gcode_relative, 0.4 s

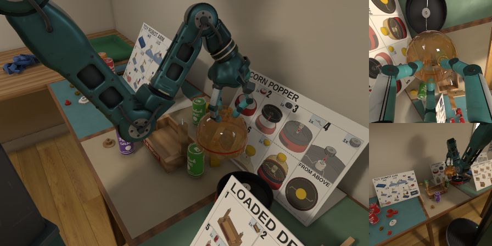R 371 -244 1050, 0 0 -100, -30 96 0, 40, tips 0 -26 152, 26 15 152, -25 14 152. Base. Camera -191 -421 1455, 70 37 -60, 46 -89 -1

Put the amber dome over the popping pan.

G91 G1 X-0.9 Y-0.6 Z-0.3 A0.0 B0.0 C0.0 S25.5
M100 (middle) 0.9 0.0 0.0
M100 (base) 35.8 -2.5 -8.3
